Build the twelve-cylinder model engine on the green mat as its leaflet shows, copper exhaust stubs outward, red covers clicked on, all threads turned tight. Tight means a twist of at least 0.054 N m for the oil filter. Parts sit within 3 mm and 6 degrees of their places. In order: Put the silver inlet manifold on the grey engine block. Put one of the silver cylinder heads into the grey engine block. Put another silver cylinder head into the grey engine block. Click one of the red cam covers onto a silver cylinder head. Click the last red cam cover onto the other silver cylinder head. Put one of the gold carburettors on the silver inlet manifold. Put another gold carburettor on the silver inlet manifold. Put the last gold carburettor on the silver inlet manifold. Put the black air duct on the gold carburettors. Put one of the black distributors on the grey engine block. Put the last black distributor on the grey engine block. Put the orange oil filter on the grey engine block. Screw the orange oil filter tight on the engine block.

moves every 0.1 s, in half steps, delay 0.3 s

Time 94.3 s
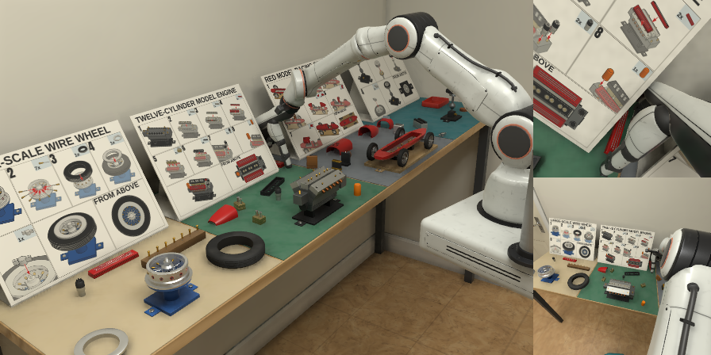C522 R494653669500600500419500558097t521486676i522647676m509562605r486557594l470555585e584546581

Ri500494501
Ri500494502
Ri500494502
R504500498t501501500i500493502
Rt501502500i500493502
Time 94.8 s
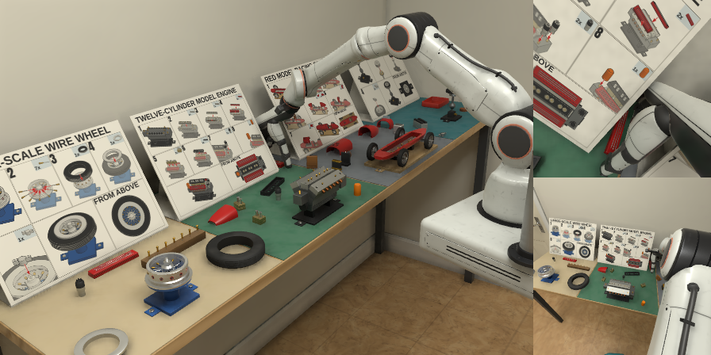C522 R494653669500600500419500558095t521486675i522643677m509562605r486557594l470555585e584546581

Rt501504500
Rt500501501i500494501
Rt499498501i500495501
Rt499497500i500497500
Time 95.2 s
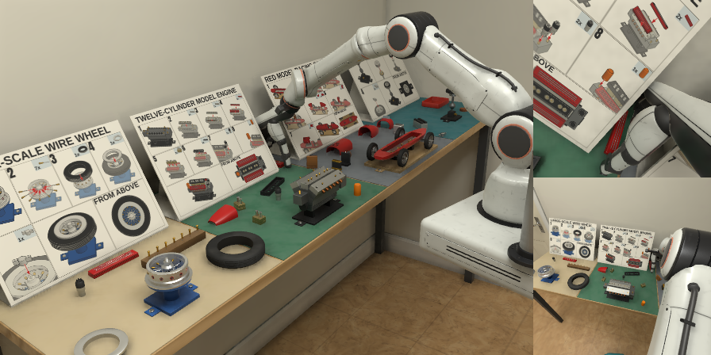C522 R494653669500600500419500558091t522488675i521639679m509562605r486557594l470555585e584546581

hold
Ri500498500
hold
hold
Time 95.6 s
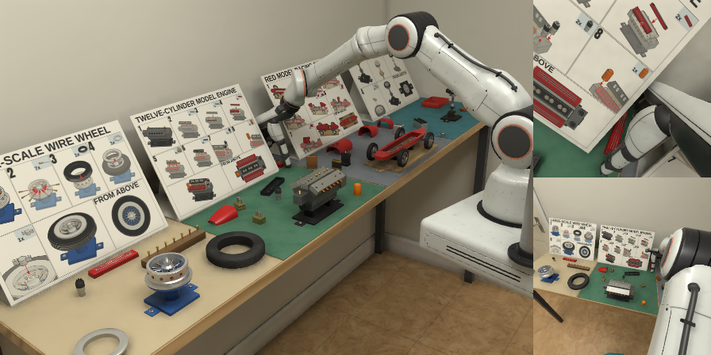C522 R494653669500600500419500558092t521486676i521637679m509562605r486557594l470555585e584546581

Ri501496501
hold
Ri501495501
hold
Ri500494502
hold
Ri500494501
Ri500496500
Ri500498500
R504500498t500508501
